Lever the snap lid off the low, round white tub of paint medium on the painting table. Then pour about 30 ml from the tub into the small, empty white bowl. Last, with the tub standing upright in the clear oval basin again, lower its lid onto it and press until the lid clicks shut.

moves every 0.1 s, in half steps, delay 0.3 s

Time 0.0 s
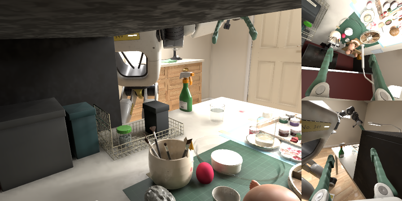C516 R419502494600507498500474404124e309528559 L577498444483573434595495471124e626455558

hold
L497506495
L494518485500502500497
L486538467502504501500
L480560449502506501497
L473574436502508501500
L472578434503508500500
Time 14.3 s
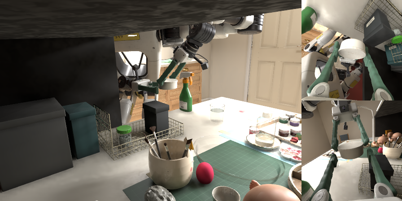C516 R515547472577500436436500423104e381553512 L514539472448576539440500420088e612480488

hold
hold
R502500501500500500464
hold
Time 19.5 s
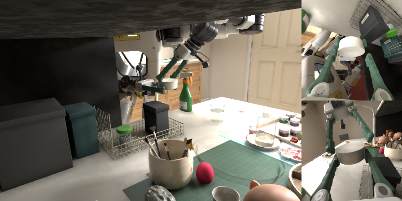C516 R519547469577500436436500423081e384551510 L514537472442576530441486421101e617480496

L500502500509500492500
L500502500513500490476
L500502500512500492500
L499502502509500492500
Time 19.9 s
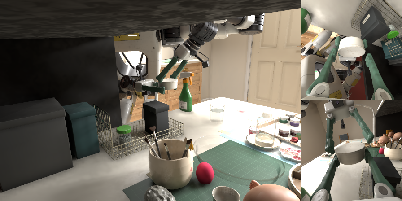C516 R519547469577500436436500423081e384551509 L514537472444576532441490420101e616480494

L502502501
hold
hold
hold
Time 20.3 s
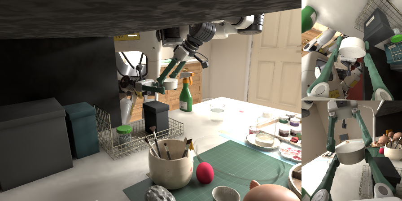C516 R519547469577500436436500423081e384551510 L514538472448577538440500420089e613480488

hold
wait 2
L500492500
L503484497e500488500
L515480489501496498500e504478511
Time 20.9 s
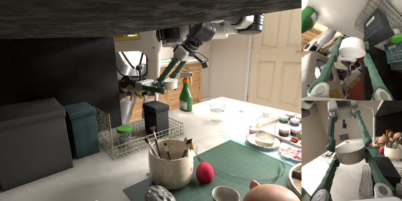C516 R519547469577500436436500423081e384551510 L515538472448577538440499420088e613480488

L532484477500490497500e513482519
L553496461498482496500e521492534
Re502498501 L572512448498476496500e526500543
L580526442498472496500
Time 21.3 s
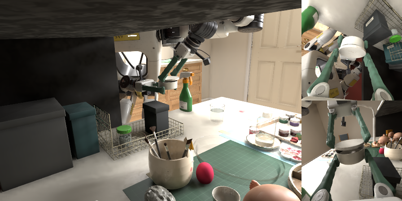C516 R519547469577500436436500423081e384551509 L517535470448577537442500418088e613477489

L579536444497474495500
L566556453496478492500
L555570463496480492500
L546586471497482495500
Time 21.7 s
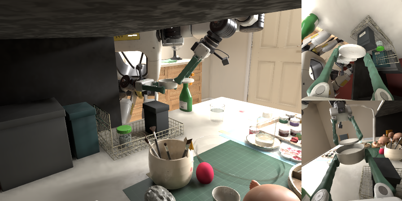C516 R519547469577500436436500423081e384551509 L532538459444578527458501409088e618477497

L543592474497484495500
L543596474497484495500
L540596474495484493500
L535592477497486495500
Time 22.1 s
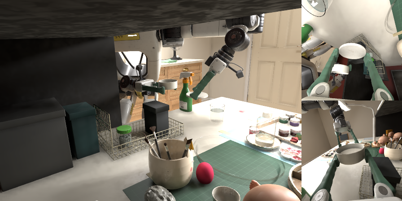C516 R519547469577500436436500423081e384551510 L544554452444581518471501404088e621480502

L527586484498490496500
L516580490498494496500
L507572495497496497500e495510490
L501556498
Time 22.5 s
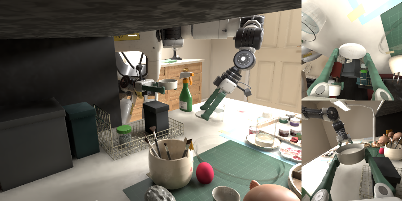C516 R519547469577500436436500423081e384551510 L552574447445583511481501402088e621484503

L500540500
L499526502
L500514500500500500516
hold
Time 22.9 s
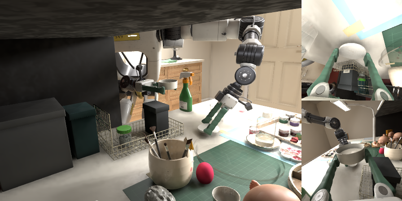C516 R519547469577500436436500423081e384551509 L554588446446584509483500401088e620487500

hold
hold
hold
hold
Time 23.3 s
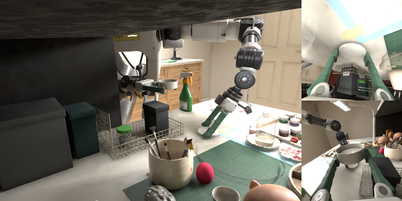C516 R519547469577500436436500423081e384551509 L554591446446584509483500402091e619488500

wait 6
L500490500
L499474502
L497452500
L493434502502500504500
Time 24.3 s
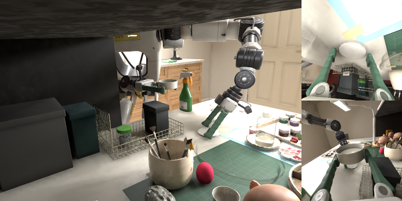C516 R519547469577500436436500423081e384551509 L554590446446584509483500401104e619488500

L481420507502500513500
L467410511503500521500
L453404515505500528500
L447400516507500532500
